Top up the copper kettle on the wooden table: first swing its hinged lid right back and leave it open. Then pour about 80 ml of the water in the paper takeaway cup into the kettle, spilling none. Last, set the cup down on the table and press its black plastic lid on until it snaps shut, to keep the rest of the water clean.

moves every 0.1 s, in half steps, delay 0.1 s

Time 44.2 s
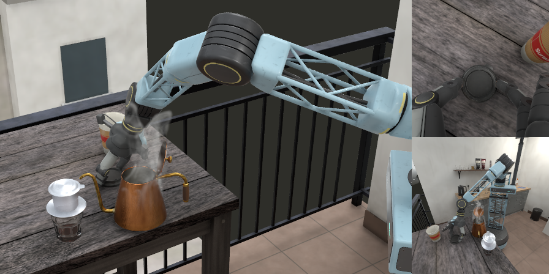C529 R441760665463590521548500588070t500450676i530618663m500544678r470619661e517630571

Ri500492506r500492506
Ri500492505r500492505
Ri500492505r500492505
R500498500i500493504r500492505
R500484500i500493504r500493504
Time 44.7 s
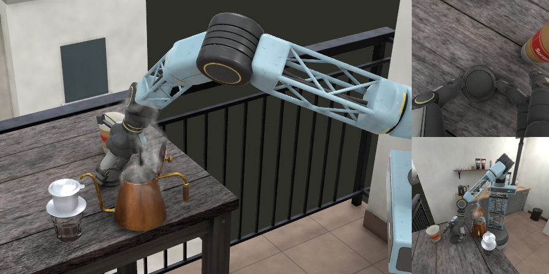C529 R441760665463591521548500588070t500451676i530606671m500544678r470607669e517630571

R500464500i500493504r500493504
R502436500i500494503r500493504
R502420500e515460482
R500406502i500497501r500495503e517458478
R501406506i500497501r500495503e516460484
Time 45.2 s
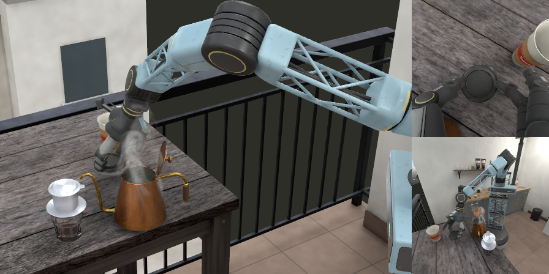C529 R441743665462590521548500588070t500451676i530598675m500544678r470598674e521621567

R504410529i500496501e516466502
R507424551
R510452576
R512476590
R514494591e497522568
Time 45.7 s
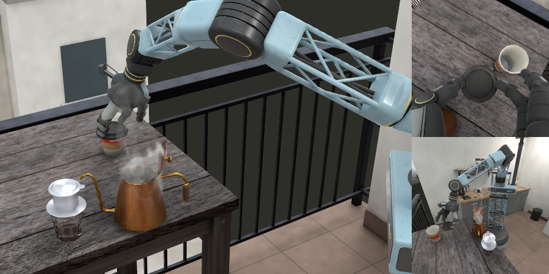C529 R443727679463591521548500588070t500451676i530594676m500544678r470595676e524616575

R513500583e498524562
R510500562e499520550
R506498543500500500500e501512535
R503500521e500508518
R501500506e499502506
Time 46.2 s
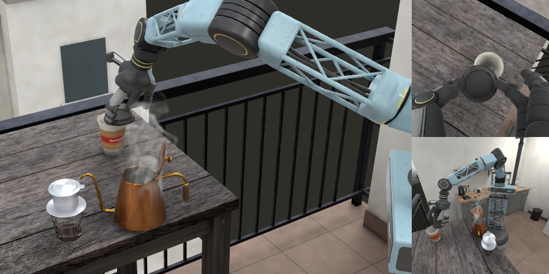C529 R446727694463591520548500588070t500451676i530594676m500544678r470595676e524621586

hold
hold
R490504513
R478508527
R471512538
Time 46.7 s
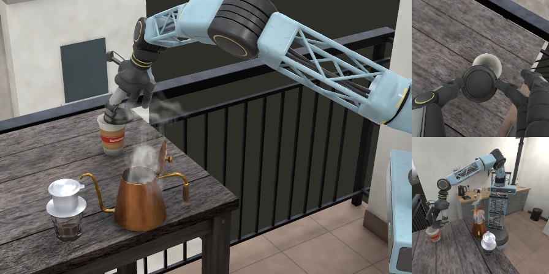C529 R444727697463591520548500588070t500451676i530594676m500544678r470595676e523624589

R470510540
R477512533
R485518522
R490520511
R496518501
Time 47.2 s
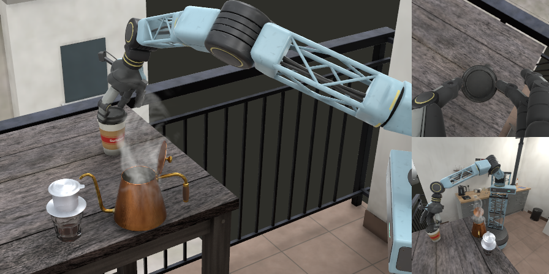C529 R438732704463591520548500588070t500451676i530594676m500544678r470595676e522633597

R500514500
R502512500
R502518500
R502520500
R500526498
